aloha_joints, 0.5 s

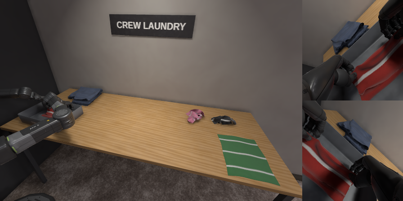R joints 105 25 -89 89 -120 72 -118, 632 -52 53, 1 0 -100, 99 12 1, 0, tips 18 46 121, 23 61 126, 3 58 125, -12 53 122, -28 55 109. L joints 113 37 -102 92 69 -60 54, 637 139 53, 1 0 -100, -99 17 -1, 0, tips 19 -47 121, 19 -62 126, 5 -56 125, -12 -52 122, -28 -53 109. Torso joints 156. Base. Camera -97 -989 733, 84 23 -50, 28 -96 2
[1.975, 0.640, -1.776, 1.609, 1.203, -1.042, 0.943, 0.00, 0.019, -0.047, 0.121, 0.019, -0.062, 0.126, 0.005, -0.056, 0.125, -0.012, -0.052, 0.122, -0.028, -0.053, 0.109, 1.825, 0.433, -1.558, 1.548, -2.099, 1.261, -2.062, 0.00, 0.018, 0.046, 0.121, 0.023, 0.061, 0.126, 0.003, 0.058, 0.125, -0.012, 0.053, 0.122, -0.028, 0.055, 0.109, 0.156, 0.000, 0.000, 0.000]

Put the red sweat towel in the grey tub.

[1.926, 0.582, -1.800, 1.480, 1.211, -0.978, 0.895, 0.00, 0.019, -0.070, 0.108, 0.020, -0.039, 0.117, 0.005, -0.047, 0.121, -0.012, -0.051, 0.122, -0.028, -0.054, 0.109, 1.779, 0.390, -1.575, 1.421, -2.112, 1.188, -2.120, 0.00, 0.019, 0.069, 0.108, 0.020, 0.041, 0.117, 0.004, 0.049, 0.121, -0.012, 0.053, 0.122, -0.028, 0.055, 0.109, 0.156, 0.000, 0.000, 0.000]
